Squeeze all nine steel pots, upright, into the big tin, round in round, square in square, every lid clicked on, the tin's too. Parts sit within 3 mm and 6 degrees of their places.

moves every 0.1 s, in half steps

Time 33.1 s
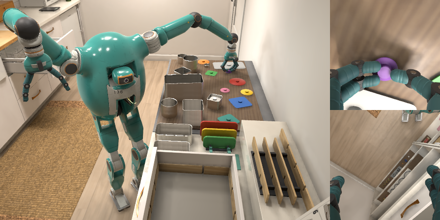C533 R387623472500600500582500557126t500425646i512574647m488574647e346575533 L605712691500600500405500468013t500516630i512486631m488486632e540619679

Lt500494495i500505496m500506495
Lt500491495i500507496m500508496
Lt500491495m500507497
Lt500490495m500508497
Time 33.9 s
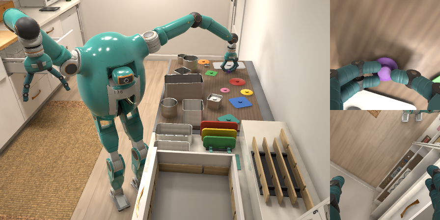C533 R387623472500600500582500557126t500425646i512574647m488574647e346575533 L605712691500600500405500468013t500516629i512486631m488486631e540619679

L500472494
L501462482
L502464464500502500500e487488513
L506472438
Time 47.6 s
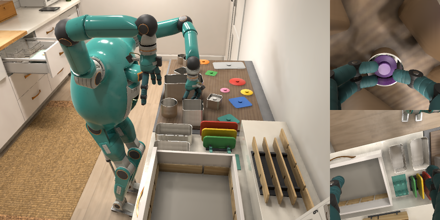C533 R483623471500600500527500596126t500425646i512574647m488574647e412575491 L531704580499600500427499432021t500520630i512482630m488482631e523616648

L500484500i500497500
L500482500t500502500
L500482500
L500488500
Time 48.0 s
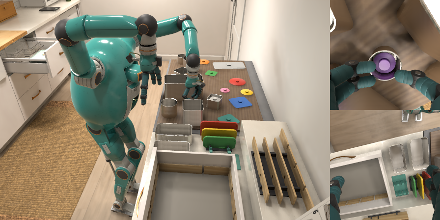C533 R483623471500600500527500596126t500425646i512574647m488574647e412575491 L531700580499600500427499432026t500522630i512479631m488479630e522614649

L500494500
hold
hold
hold
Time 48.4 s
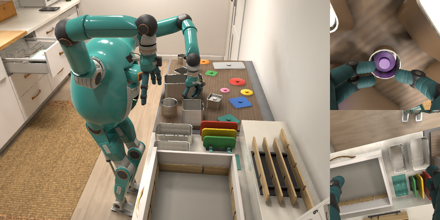C533 R483623471500600500527500596126t500425646i512574647m488574647e412575491 L531699580499600500427499432026t500523630i512479631m488479630e522614649

L504482502
L512460509
L523442519e491468523
L534434528
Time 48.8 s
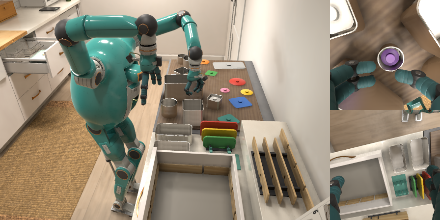C533 R483623471501600500527500596126t500425646i512574647m488574647e412575491 L534690583499600500427499432026t500523630i512479631m488479630e521610652

L544442537
L552460543
L565480552
L573496560
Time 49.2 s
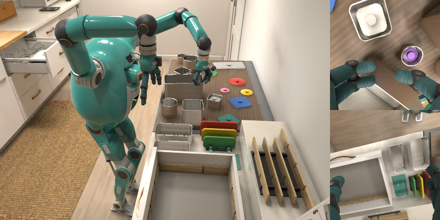C533 R483623471501600500527500596126t500425646i512574647m488574647e412575491 L547682593499600499427499432026t500523630i512479631m488479630e520607660

L576512563502500498500
L576524563
L574532562e503522518
L574534562
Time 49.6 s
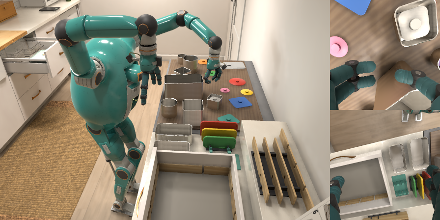C533 R483623471501600500527500596126t500425646i512574647m488574647e412575491 L564688607499600500427500432026t500523630i512479631m488479630e521613666

L573534560
L573534560
L573532558
L567532554
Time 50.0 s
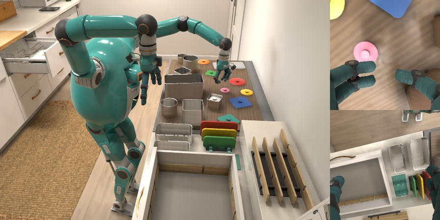C533 R483623471501600500527500596126t500425646i512574647m488574647e412575491 L580695620499600500427499432026t500523630i512479631m488479630e522620667

L554526543
L538518532
L521510517
hold
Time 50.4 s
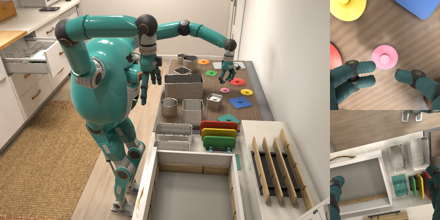C533 R483623471501600500527500596126t500425646i512574647m488574647e412575491 L587698626499600500427499432026t500523630i512479631m488479630e524626664

hold
hold
L500518500
L500538500
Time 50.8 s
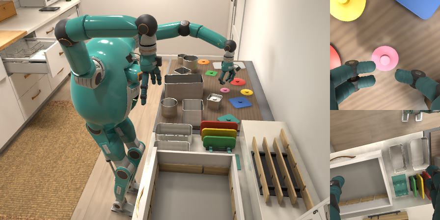C533 R483623471500600500527500596126t500425646i512574647m488574647e412575491 L587701626500600500427500432026t500523630i512479631m488479630e524627664

L500550500
L500548500
L500538500
L500526500
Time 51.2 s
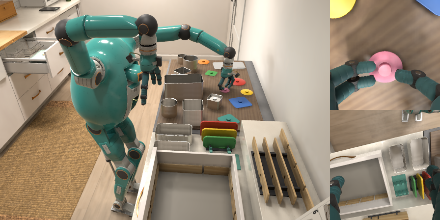C533 R483623471500600500527500596126t500425646i512574647m488574647e412575491 L587710626500600500427500432026t500523630i512479631m488479630e525632663

L500512500
hold
hold
L500502500
Lt500494500i500504500m500504500
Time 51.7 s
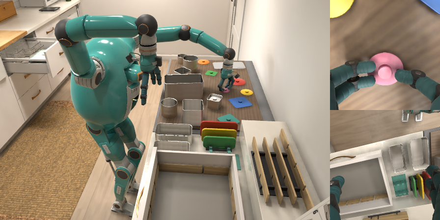C533 R483623471500600500527500596126t500425646i512574647m488574647e412575491 L587712626500600500427500432026t500522630i512479631m488479630e525633663

L500502500i500505500m500505500
Lt500494500i500505500
Lt500496500i500505500m500505500
Li500505500m500505500
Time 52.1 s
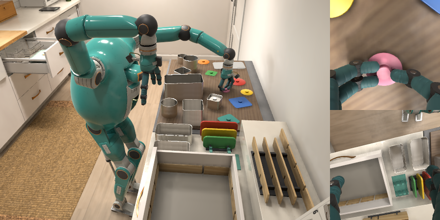C533 R483623471500600500527500596126t500425646i512574647m488574647e412575491 L587712626500600500427500432015t500516630i512485631m488484631e525634663

Lt500498500i500505500m500505500
Lt500502499i500502500m500499500
Lt500498497i500502498m500503498
Lt500494495i500505496m500505496
Li500504497
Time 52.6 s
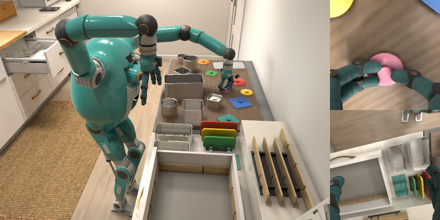C533 R483623471500600500527500596126t500425646i512574647m488574647e412575491 L587712626500600500427500432013t500516629i512487630m488485630e525634663

Lt500493497i500505498m500506497
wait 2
L498480498m500507497
L494460496
L481446485
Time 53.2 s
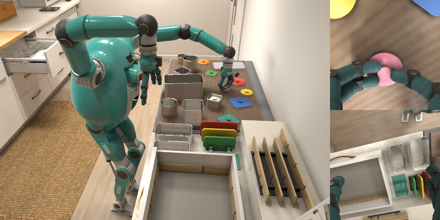C533 R483623471500600500527500596126t500425646i512574647m488574647e412575491 L586707626500600500427500432013t500516629i512487631m488485631e524631664

L465442474i500506497e491448516
L452438463
L441438454t500493496
L437436450i500506496
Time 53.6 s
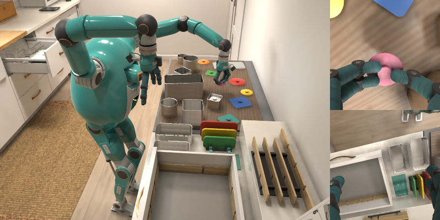C533 R483623471500600500527500596126t500425646i512574647m488574647e412575491 L576694618500600500427500432013t500516629i512487631m488485631e522619667

L437436450t500492496m500508496
L437438450i500507496
L437442450
L435456450
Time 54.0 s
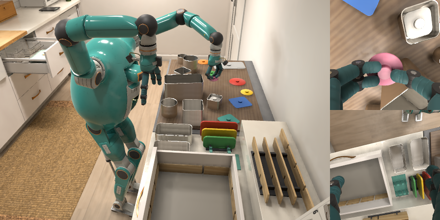C533 R483623471500600500527500596126t500425646i512574647m488574647e412575491 L562681607500600500427501432013t500516629i512487631m488485631e519610668

L431472448e493470484
L427488444e495476478
L423498439e498482472
L429510444e500488470
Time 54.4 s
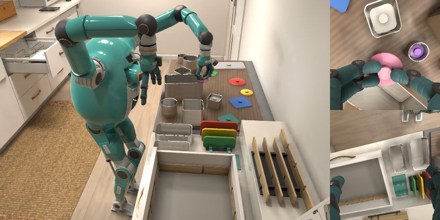C533 R483623471500600500527500596126t500425646i512574647m488574647e412575491 L546677595500600500427501432013t500516629i512487631m488485631e518604663

L439522452
L444542459
L450556461
L460554468
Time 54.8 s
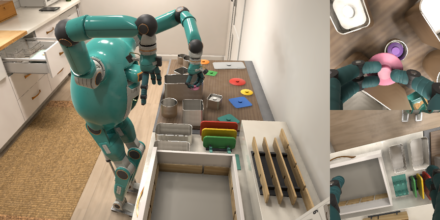C533 R483623471500600500527500596126t500425646i512574647m488574647e412576491 L533686585500600501427501432013t500516629i512487631m488485631e520606655

L469540476
L483522489
L494506498498500500500
hold
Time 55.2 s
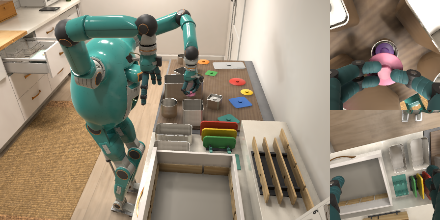C533 R483623471500600500527500596126t500425646i512574647m488574647e412576491 L529691582500600500427500432013t500516629i512487631m488485631e521608652

hold
L506516496t500490495i500508495m500509495
L511530491t500488493i500510494m500511494
L511534491
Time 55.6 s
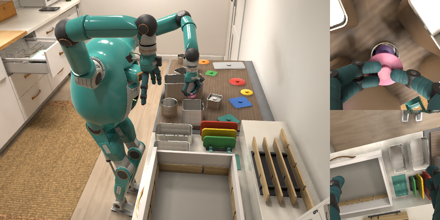C533 R483623471500600500527500596126t500425646i512574647m488574647e412576491 L530694581500600500427500432013t500516630i512487630m488485631e521610651

L506530492t500487493i500511494m500512494
L504526496
L502522498
L500518500e500504494
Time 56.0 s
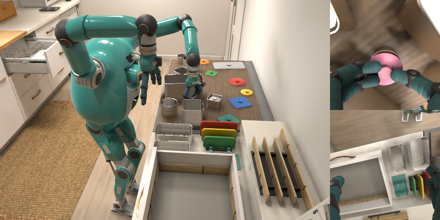C533 R483623471501600500527500596126t500425646i512574647m488574647e412576491 L531700580500600500427500432013t500516630i512487630m488486631e523614649

L500514500
L500514500
L500518500
L500518500t500486491i500511493m500513493
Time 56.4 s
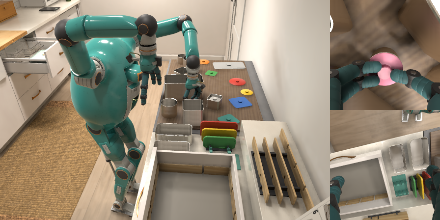C533 R483623471501600500527500596126t500425646i512574647m488574647e412575491 L531703580501600500427500432013t500516630i512487631m488485631e523615648

L500524500t500486492i500512493
L500528500
L500532502t500486492i500512494m500513494
L500534502
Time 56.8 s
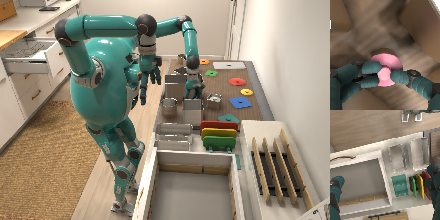C533 R483623471500600500527500596126t500425646i512574647m488574647e412575491 L531704580501600499427500432014t500516628i512487630m488485630e523615648

hold
hold
hold
L500516504
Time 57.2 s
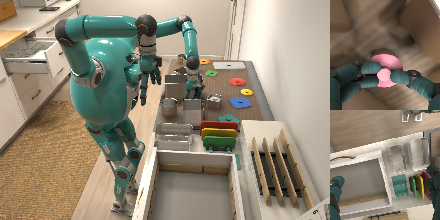C533 R483623471500600500527500596126t500425646i512574647m488574647e412575491 L531704580501600499427500432014t500516627i512486629m488484630e523616648

L500504504t500488495i500511496m500512495
L500486504t500488495i500510496m500512495
L500466506t500489495m500511495
L499440512t500490496i500508496m500510496
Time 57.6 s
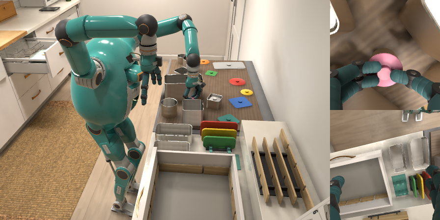C533 R483623471501600500527500596126t500425646i512574647m488574647e412576491 L531699581500600500427500432013t500516629i512487631m488485631e523614649

L497424522500498500500m500509496
L498412532e480448541
L500408538500496502500t500490494i500509495m500510495e477448545
L500416538e477458545
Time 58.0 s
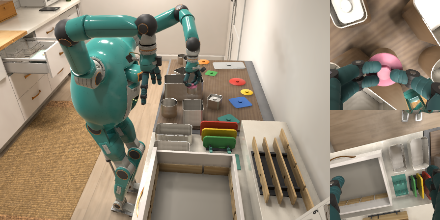C533 R483623471501600500527500596126t500425646i512574647m488574647e412575491 L531679588500600499428500430013t500516630i512487631m488485632e518603658

L498432536502496500500
L500450538
L499472546502496502500
L498486562500494502500
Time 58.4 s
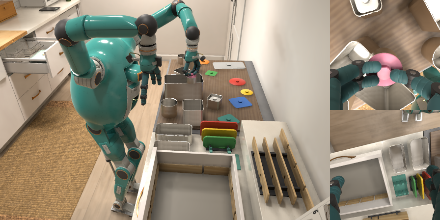C533 R483623471501600500527500596126t500425646i512574647m488574647e412575491 L531670597500600500430500428013t500516630i512487631m488485632e514598668

L497494580500494500500
L496500596500494500500
L496500606500492500500e458506594
L496502610502490500500e450506593
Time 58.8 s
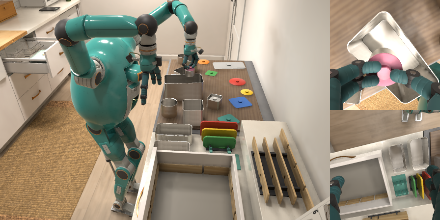C533 R483623471501600500527500596126t500425646i512574647m488574647e412575491 L530669619501600499435500424013t500516630i512487631m488485632e507599687

L496500610502490500500e447514589
L496502608502492502500e443520585
L496500608500492502500e435522580
L496504608500492500500
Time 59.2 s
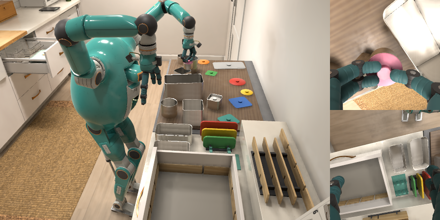C533 R483623471501600500527500596126t500425646i512574647m488574647e411575491 L529670643500600499440499420013t500516630i512487631m488485632e494603706

L496508608502492500500
L496506608502492500500
L496506608502490500500
L498506608502490500500
